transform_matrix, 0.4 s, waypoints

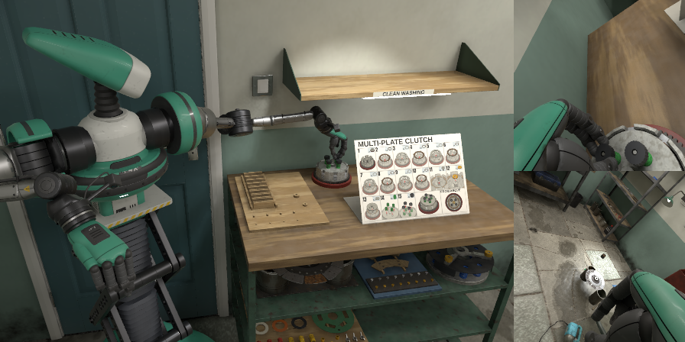R 484 -202 278, 13 2 -99, 97 21 13, 5, tips 15 32 125, 16 61 126, 7 43 74, -10 40 66, -21 39 59. L 136 901 103, -1 0 -100, -24 -97 0, 13, tips 21 -33 124, 21 -63 126, 4 -59 125, -10 -43 56, -22 -42 51. Base. Camera 1076 -390 801, -67 59 -44, 66 75 0
right matrix: -0.212 0.968 0.134 0.484 0.977 0.211 0.019 -0.202 -0.010 0.135 -0.991 0.278; gripper: 0.005; thumb: 0.015 0.032 0.125; index: 0.016 0.061 0.126; middle: 0.007 0.043 0.074; ring: -0.010 0.040 0.066; little: -0.021 0.039 0.059
left matrix: 0.971 -0.239 -0.008 0.136 -0.239 -0.971 0.001 0.901 -0.008 0.001 -1.000 0.103; gripper: 0.013; thumb: 0.021 -0.033 0.124; index: 0.021 -0.063 0.126; middle: 0.004 -0.059 0.125; ring: -0.010 -0.043 0.056; little: -0.022 -0.042 0.051
base: 0.000 0.000 0.000

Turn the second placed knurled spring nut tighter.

right matrix: -0.212 0.968 0.133 0.485 0.977 0.211 0.020 -0.202 -0.009 0.134 -0.991 0.278; thumb: 0.015 0.033 0.125; middle: 0.006 0.043 0.074
left matrix: 0.892 -0.452 -0.006 0.137 -0.452 -0.892 0.004 0.900 -0.007 0.000 -1.000 0.104; gripper: 0.000; thumb: 0.013 -0.068 0.107; index: 0.020 -0.039 0.116; middle: 0.005 -0.045 0.117
